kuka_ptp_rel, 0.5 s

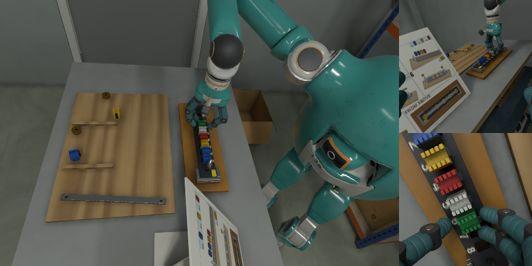R joints 75 115 -42 139 -74 79 -72, 344 -337 906, 5 -3 -100, 53 -85 5, 29, tips 0 -23 145, 12 24 147, -12 21 146. L joints 47 50 22 123 -63 77 -132, 419 159 1069, 15 -97 -20, -96 -9 -28, 126, tips 0 75 145, 12 -74 147, -12 -74 147. Torso joints 379. Base. Camera 731 -62 1439, -51 -37 -78, -72 68 15

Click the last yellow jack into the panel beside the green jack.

R: PTP_REL {A1 2.52, A2 1.02, A3 3.31, A4 -3.69, A5 5.11, A6 4.88, A7 -1.86}
R: GRIP(35.8)
L: PTP_REL {A1 0.02, A2 -0.01, A3 -0.05, A4 -0.01, A5 -0.03, A6 -0.01, A7 0.01}
